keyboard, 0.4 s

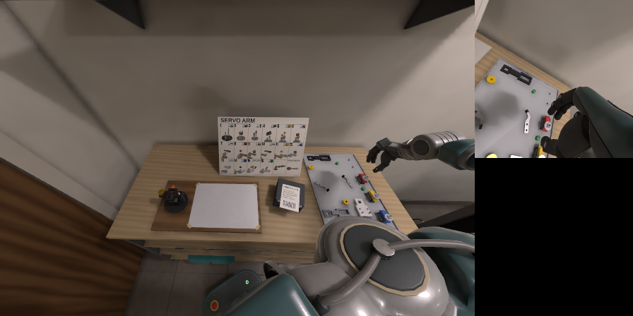R 537 499 381, 4 100 -7, 25 6 97, 36, tips 15 21 124, 24 73 126, 7 72 126, -10 40 66, -22 39 59. Base. Head -29 50. Camera 703, 0 77 64, 100 0 0

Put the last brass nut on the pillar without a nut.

> d21 f14 s40 k6 q12 l1 x1
